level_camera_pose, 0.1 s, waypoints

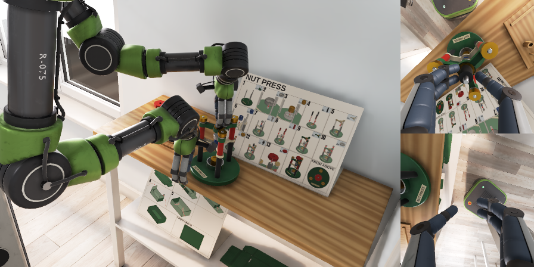R -3 642 776, 0 100 0, -28 0 -96, 35, tips 0 -26 145, 12 25 146, -12 25 146. L 99 567 958, 0 100 0, -19 0 98, 28, tips 0 23 145, 12 -22 147, -12 -22 146. Base. Camera 770, 4 55 84, 100 -7 0
R499660444500600500472500404035t500500500i500500500m500500500 L525642489500600500481500598028t500500500i500500500m500500500 B500500500

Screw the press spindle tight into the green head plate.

R499660444500600500473500404035t500499500i500501500 L525642489500600500482500598004t500488497i500512498m500511498
